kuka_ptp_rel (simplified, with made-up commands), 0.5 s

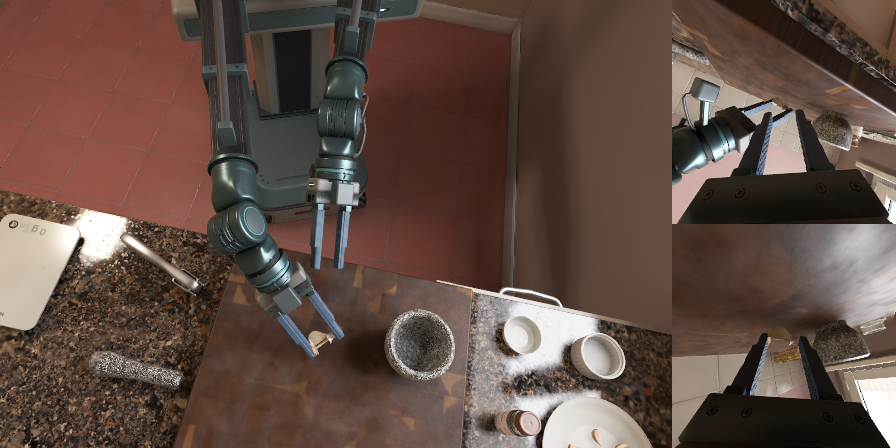R joints 3 152 142 36 -51 -29, 901 -108 77, 66 42 -63, -32 91 27, 44. L joints -20 77 84 -8 -29 38, 779 -78 110, 84 -24 -49, 1 91 -42, 34. Torso joints 572. Camera 1011 -156 796, -39 14 -91, 21 98 6

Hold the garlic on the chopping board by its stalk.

R: PTP_REL {A1 2.08, A2 6.9, A3 7.1, A4 8.15, A5 -5.32, A6 11.21}
R: GRIP(34.4)
L: PTP_REL {A1 -0.41, A2 15.3, A3 15.2, A4 -2.35, A5 -0.05, A6 2.68}
